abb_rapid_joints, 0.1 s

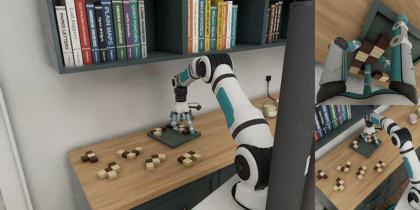R joints 28 46 68 0 67 -89, 646 -313 35, -2 0 -100, 49 87 -1, 62, tips 0 -38 147, 94 -30 144, 24 33 147, -22 31 147, -89 -29 145. Torso joints 616. Base. Camera -170 560 564, 72 -62 -32, -66 -75 -4
MoveAbsJ [28.0,46.5,67.8,-0.5,66.7,-88.5], vmax, fine, tool0;
g_MoveTo 62.3;
Set_thumb [0.0,-38.1,146.7];
Set_index [93.7,-29.8,144.2];
Set_middle [23.5,33.3,147.2];
Set_ring [-22.3,31.4,146.8];
Set_little [-88.9,-29.2,144.8];
Set_torso [616.4];
Set_base [0.0,0.0,0.0];

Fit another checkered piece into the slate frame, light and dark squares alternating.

MoveAbsJ [27.9,45.9,67.4,-0.5,67.7,-88.5], vmax, fine, tool0;
g_MoveTo 69.9;
Set_thumb [0.0,-44.1,146.7];
Set_index [99.7,-31.8,140.2];
Set_middle [26.5,36.3,147.2];
Set_ring [-25.3,35.4,146.8];
Set_little [-94.9,-31.2,141.8];
Set_base [0.1,0.0,0.0];
